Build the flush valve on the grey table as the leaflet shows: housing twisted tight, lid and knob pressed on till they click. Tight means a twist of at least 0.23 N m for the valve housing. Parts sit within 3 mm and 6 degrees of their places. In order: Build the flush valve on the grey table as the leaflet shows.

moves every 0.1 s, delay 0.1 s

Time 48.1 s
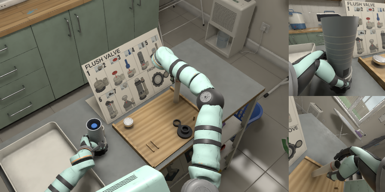C549 R539743486500600500588500547038t513514604i520565605m506565605e556692409 L451771421548573549571500429063t513498605i518423606m503423605e408753320

Rt500504500i500498500m500499500 Lt502474498i499517499
Ri500499500m500499500 Lt502473497i499518499m500509499
Rt500503500i500496500m500496500
Ri500495500m500495500 Lt502473498
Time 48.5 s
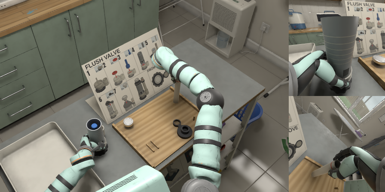C549 R539743486500600500588500547028t513519604i520560605m506560605e556692409 L451771421548573548571500429062t513498605i518423605m503423605e408753320

Ri500495500m500495500
Rt500503499m500499499 Lt502476499i499516500m501508500
Rt500507498i500497499m500497499 Lt502478499i499514500m501507500
Rt501511497i499495498m500496498
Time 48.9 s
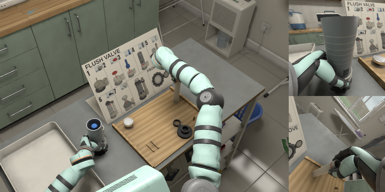C549 R539743486500600500588500547021t513522604i520556606m506556605e556692409 L451771421548573549571500429063t513498605i518423605m503423605e408753320

R500494498
R500488498i499495499m499495499
R500482498
R500475498
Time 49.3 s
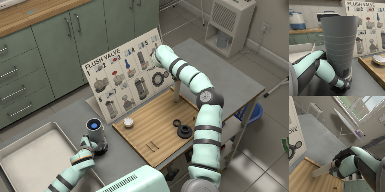C549 R539739486500600499588500547020t513523604i520556605m505556605e555691409 L451771421548573549571500429063t513498605i518423605m503423605e408753320

R500475497m500495498
R500480497
R500487498 Lt501479499
hold
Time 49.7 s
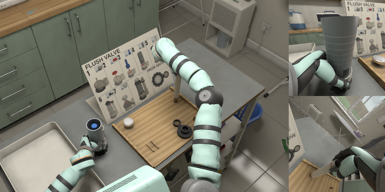C549 R539731486500600499588501547019t513523604i520555605m505555605e554688408 L451771421548573549571500429063t513498605i518423605m503423605e408753320

hold
hold
R493497493
R483495488
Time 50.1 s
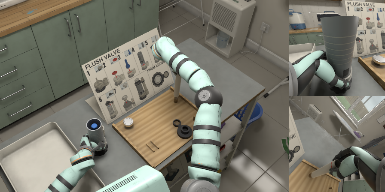C549 R537731485500600500588500547019t513523604i520555605m505555605e554688408 L451771421548573549571500429063t513498605i518423605m503423605e408753320

R472493481
R463493476e488496499
R457492472500500500500
R454492470
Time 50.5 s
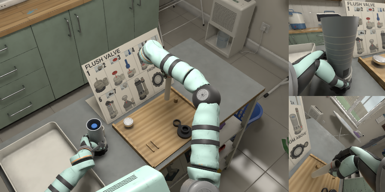C549 R522729476500600500588500547019t513523604i520555605m505555605e550684407 L451771421548573548571500429063t513498605i518423605m503423605e408753320

R453491470500500500500
R452491470
R452492469500500500500
R452491469
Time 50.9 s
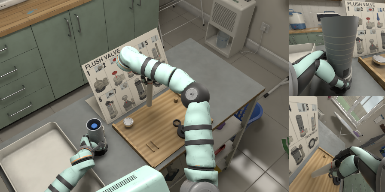C549 R501726464501600501588499547019t513523604i520555605m505555605e538680404 L451771421548573548571500429063t513499605i518423605m503423605e408753320

R452491470
R452492470500500500500
R453492470t500510498m500496499
R453491470
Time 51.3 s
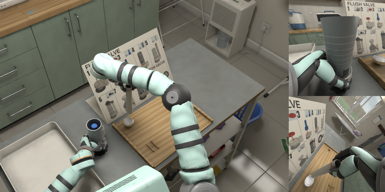C549 R477722450501600501588499547019t513523604i520555605m505555605e522677399 L451771421548573548571500429063t513499605i518423605m503423605e408753320

R453491470
R454493470500500500500
R458497473
R464502477t500508498
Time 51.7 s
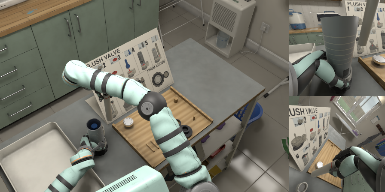C549 R459721439501600501588499547019t513523604i520555605m505556605e503679390 L451771421548573549571500429063t513498605i518423605m503423605e408753320

R478509485
R492513493m500496498
R500509497
Rt500507498
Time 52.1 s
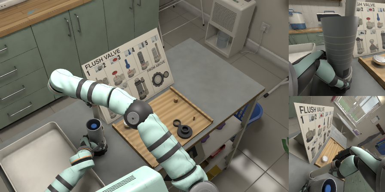C549 R452725435501600501588499547020t512523604i520555605m505556605e498683389 L451771421548573549571500429063t513498605i518423605m503423605e408753320

hold
Rt500509498
Rt501510498
Rt501511498i499495499m500495499
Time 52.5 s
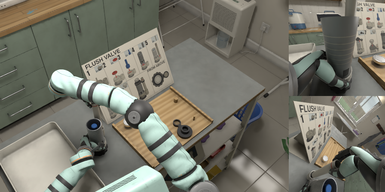C549 R452725435501600501588499547020t512523604i520555605m505555605e498683389 L451771421548573549571500429063t513498605i518423605m503423605e408753320

hold
Ri499494498
Rt501509498i500495499m500496499
Rt501506498i500496499
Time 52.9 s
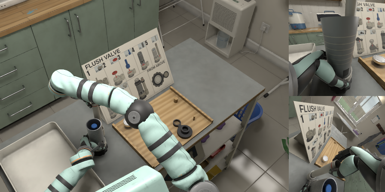C549 R452725435501600501588499547019t512523605i520555605m505556605e498683389 L451771421548573549571500429063t513498605i518423605m503423605e408753320

Rt501505499i500497499m500497499
Rt501504499i499497499m500498499
R502499498
R503499498t501506498m500497499
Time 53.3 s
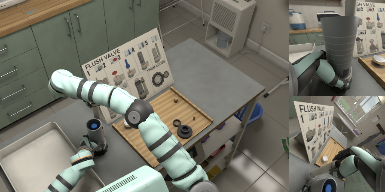C549 R452725435501600501588499547020t512522605i520555605m505556605e498683389 L451771421548573549571500429063t513498605i518423605m503423605e408753320

Rt501508498i500496499
Rt501509498m500496499
Rt501511498i499495499
Rm500495498
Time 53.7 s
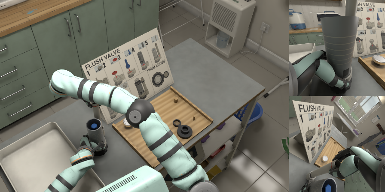C549 R453725435501600501588499547020t513523604i520555605m506556605e498682389 L451771421548573549571500429063t513498605i518423605m503423605e408753320

R502501499i499494498
R502504499499500500500t501509497
R502505499498500500500t501508498i500495499m500496499
R501506499t501507498i499497499m500497499e499510505
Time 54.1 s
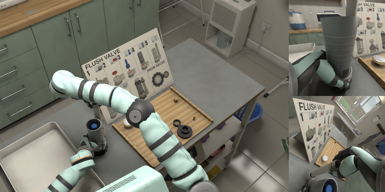C549 R453727436501600499588499547019t513523604i520555605m506555605e498683390 L451771421548573549571500429063t513498605i518423605m503423605e408753320

R501509498t501509498i499496499m500496499
R502512498
R502513498
R501512499
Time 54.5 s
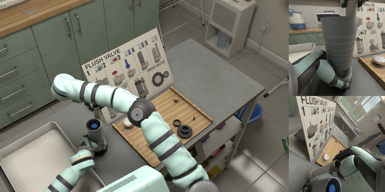C549 R453733435501600499588500547020t513523604i520555605m506555605e500686393 L451771421548573549571500429063t513498605i518423605m503423605e408753320

R501509499500500501500
hold
hold
hold
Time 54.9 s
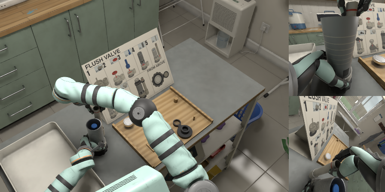C549 R453735435500600499588500547020t513523604i520555605m506555605e500687394 L451771421548573549571500429063t513498605i518423605m503423605e408753320

R501499498
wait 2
Rt501507498i500497499m500497499
Rt500502500i500499500m500499500
Rt500499500i500501500m500501500
Rt500499500i500501500
Rt500498500i500502500m500502500
Rt500498500i500503500m500503500
Rt500494500i500506500m500506500
Rt500495500
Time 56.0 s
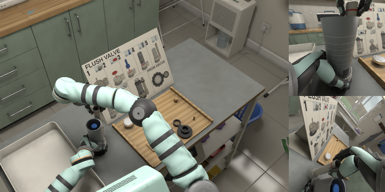C549 R453735435500600499588500547027t513519605i520559605m506559605e500687394 L451771421548573549571500429063t513498605i518423605m503423605e408753320

hold
hold
R501497498i500501500
R501490498
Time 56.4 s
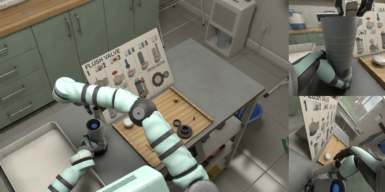C549 R453735435500600499588500547034t512516605i520563605m506563605e500687394 L451771421548573549571500429063t513498605i518423605m503423605e408753320

R502482499
R504472499500499500500
R508465499500498500500t500498500i500502500m499503500
R522472499500494499500t500492500i500508500m499508500
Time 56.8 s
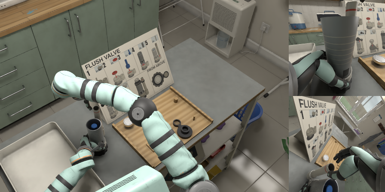C549 R454724436500600499588501548035t512515605i520563605m506563605e501681391 L451771421548573549571500429063t513498605i518423605m503423605e408753320

R537486500501490499500i500508500m500508500
R547502501500488500500
R550514502500488500500
R549519501500487500500m500501500e558507521
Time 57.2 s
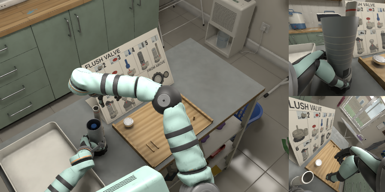C549 R476725437500600500576499565050t512508605i520571605m506571605e525674398 L451771421548573548571500429063t513498605i517423605m503423605e408753320

R548520501499487500500
R548520501499487500500
R549519501500487500500
R549520500500488499500
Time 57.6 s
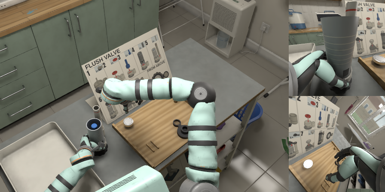C549 R494734438500600500563500577051t512507605i520571605m506571605e553679403 L451771421548573548571500429063t513498605i518423605m503423605e408753320

R549520500499488499500
R548519501499487500500
R548519501500487500500
R548520501500488499500
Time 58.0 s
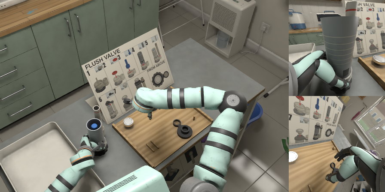C549 R516743438500600500546500589051t512507605i520571605m506571605e578689399 L451771421548573548571500429063t513498605i518423605m503423605e408753320

R548520501500488499500
R548519501500487500500
R547519500500487500500
R540521500500490500500e531523470
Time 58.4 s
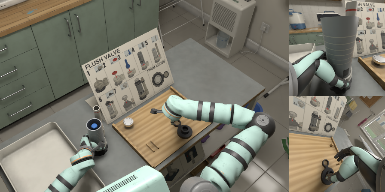C549 R537753439500600500528500596051t512507605i520571605m506571605e600704386 L451771421548573548571500429063t513498605i518423605m503423605e408753320

R530522500500493500500e520511476
R517519499500495499500
R506514499
R501507499
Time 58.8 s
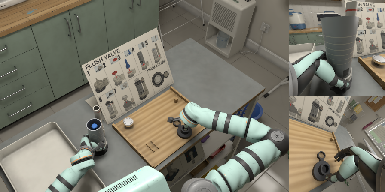C549 R546762440500600500520500598051t512507605i520571605m506571605e606708379 L451771421548573548571500429063t513499605i517423605m503423605e408753320

hold
hold
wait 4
R499498499
hold
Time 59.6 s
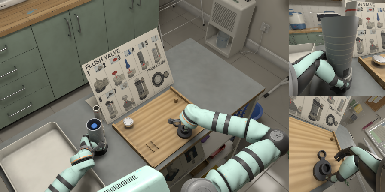C549 R546763440501600500520500598051t512507605i520571605m506571605e606707379 L451771421548573548571500429063t513498605i517423605m503423605e408753320

hold
hold
R499505499
R499513499
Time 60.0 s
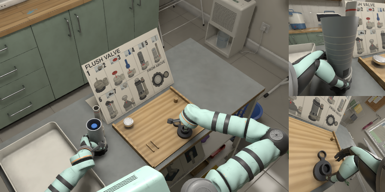C549 R546764440501600500520500598051t512507605i520571605m506571605e606707380 L451771421548573549571500429063t513498605i517423605m503423605e408753320

R499516499e494493507
R499517499e495493507
R500515498e494494507
R500512498e495495506
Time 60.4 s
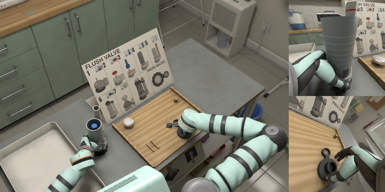C549 R545772440501600500520500598051t512507605i520571605m506571605e604705382 L451771421548573548571500429063t513498605i517423605m503423605e408753320

R500506498e497497504
hold
hold
Rt500503500i500497500m500497500
Rt500508500i500491500m500491500
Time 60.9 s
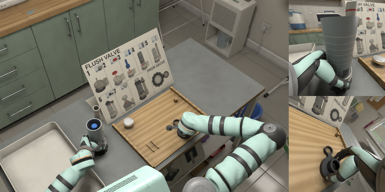C549 R545774440500600500520500598051t512507605i520571605m506571605e603704383 L451771421548573548571500429063t513498605i517423605m503423605e408753320

Rt500505500i500494500m500494500
Rt501510499i499495500m500495499
Rt500501500i500498500m500498500
Rt500504500i500495500m500495500
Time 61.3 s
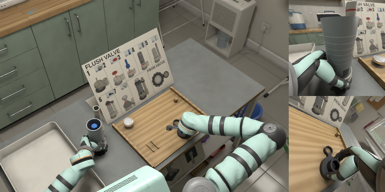C549 R545774440500600500520500598036t513516604i520564605m505564605e603704383 L451771421548573548571500429063t513498605i517423605m503423605e408753320

Rt500501500i500499500m500499500
Rt501517497i499492499m500493498
Rt503530490i498486496m499487495
Rt503535487i498483495m499484494
R500497499t503530489i498484496
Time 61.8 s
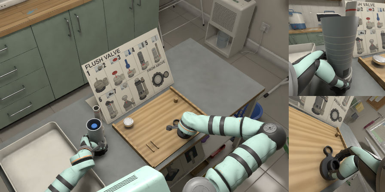C549 R545774440500600500520500598030t513519604i520561605m505562605e603704383 L451771421548573548571500429063t513498605i517423605m503423605e408753320

R500492499i498483496m500484495
R500485499t502525491i499485496m500486495
R499478498t502521494i499488497m501489497
R499474498t501517496i499490498m501491498
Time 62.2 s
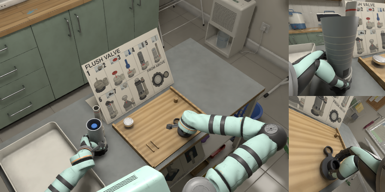C549 R545770440500600500520500598029t513519604i521561605m504561605e604704381 L451771421548573548571500429063t513498605i517423605m503423605e408753320

R500478499t501514496i498492498m501493498
R500484499t501512498i499494499m500494499
R500491498t501510498m500495499
R500496498t501512498m500494499
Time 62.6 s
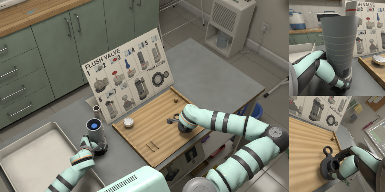C549 R545762440500600500520500598031t513517604i521561605m506562605e605704380 L451771421548573548571500429063t513498605i517423605m503423605e408753320

Rt501513497i499493499m500493498
Rt501514497
R499497499
R493494498500502500500
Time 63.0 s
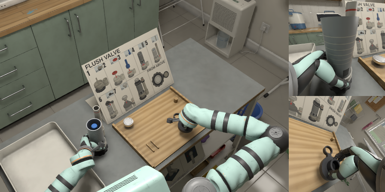C549 R545762440501600500520500598031t513518604i521561605m506562605e605704380 L451771421548573548571500429063t513498605i517423605m503423605e408753320

R485491496500503500500
R475486493501505500500
R466481491500507500500
R458478490500509500500
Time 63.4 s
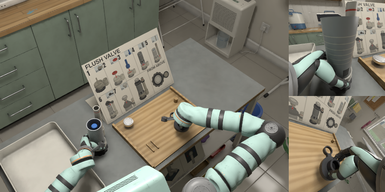C549 R537758439500600500527500596031t513518604i521561606m506562605e598701388 L451771421548573549571500429063t513498605i517423605m503423605e408753320

R454476489500510500500
R453475489500510500500e452480530
R453475489500510500500
R453474489500510500500
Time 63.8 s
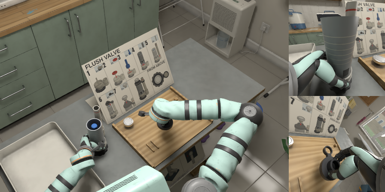C549 R517748435500600500541500591031t513518604i521561606m506562605e578693401 L451771421548573548571500429063t513499605i517423605m503423605e408753320

R453475489500510500500
R452475489500510500500
R453475489500510500500
R453475488500509500500
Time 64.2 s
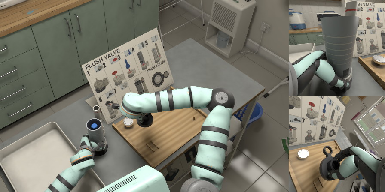C549 R496738430501600499555500583031t513518604i521561606m506562605e554684406 L451771421548573548571500429063t513498605i517423605m503423605e408753320

R453475488500509500500
R454475489500510500500e444481486
R454475489501510500500
R453475489501509500500
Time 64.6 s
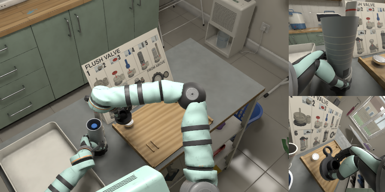C549 R475727426501600499567500574031t513518604i521561606m506562605e529676400 L451771421548573548571500429063t513498605i518423605m503423605e408753320

R454476489501509500500
R458482490501509500500t502514497i498493498
R465490492501507501500
R479501495501504501500
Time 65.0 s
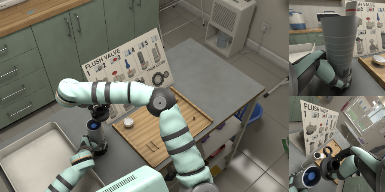C549 R455719422502600499577499564031t513518604i520561605m506561605e507674389 L451771421548573549571500429063t513498605i518423605m503423605e408753320

R493509497t502516497i499492499m500492498
R500507499t502518495i499491498
Ri499490498m500491497
Rt501517496
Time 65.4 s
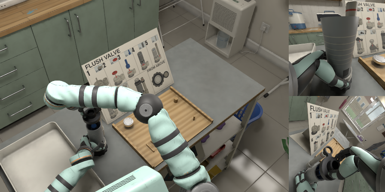C549 R451722421501600499579499562030t514518604i520561605m506561605e505676389 L451771421548573549571500429063t513498605i518423605m503423605e408753320

Rt501516496i498491498m500492497
hold
R501499499
hold
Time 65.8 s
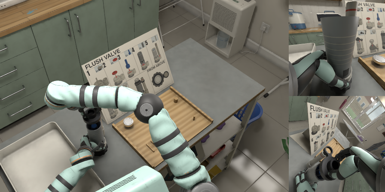C549 R451722421501600499579499562031t514518604i520561605m506561605e505676389 L451771421548573549571500429063t513498605i518423605m503423605e408753320

hold
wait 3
R502499498
hold
hold
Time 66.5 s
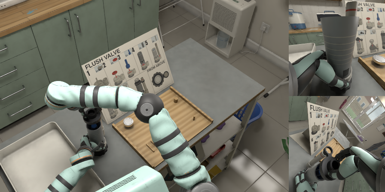C549 R451722421501600499579499562031t514518604i520561605m506561605e505676390 L451771421548573549571500429063t513498605i518423605m503423605e408753320

hold
R501502498501499501500
R502506497502497502500
R502507497
R501508498t500517496i499491498m500492498
